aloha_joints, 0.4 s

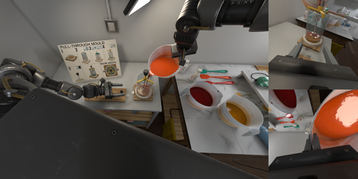R joints 111 -2 -116 83 -75 -3 153, 632 -69 306, 43 -19 -88, -27 90 -33, 4. L joints 46 67 -111 116 28 5 -133, 411 233 114, 56 -77 -31, -81 -58 0, 70. Torso joints 884. Base. Head 21 59. Camera 115 25 704, 48 19 -86, 36 -93 0
[0.800, 1.166, -1.940, 2.019, 0.489, 0.096, -2.329, 0.64, 1.943, -0.031, -2.023, 1.453, -1.305, -0.045, 2.674, 0.03, 0.884, 0.000, 0.000, 0.000, 0.371, 1.031]

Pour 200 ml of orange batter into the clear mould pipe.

[0.798, 1.167, -1.941, 2.021, 0.491, 0.096, -2.332, 0.64, 1.949, -0.014, -2.010, 1.473, -1.299, -0.046, 2.684, 0.00, 0.885, 0.000, 0.000, 0.000, 0.372, 1.028]
